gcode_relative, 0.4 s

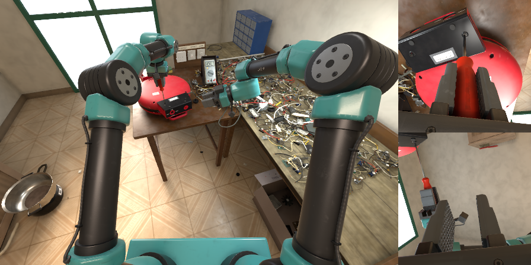R 642 -36 281, 8 92 -38, -100 9 0, 29. L 796 189 277, 2 -1 -100, 3 100 -1, 21. Camera 48 -1 739, 66 -1 -75, -1 -100 0

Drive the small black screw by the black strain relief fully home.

T2 G91 G1 X-0.1 Y0.7 Z15.1 A-0.4 B-0.6 C7.0 S0.2
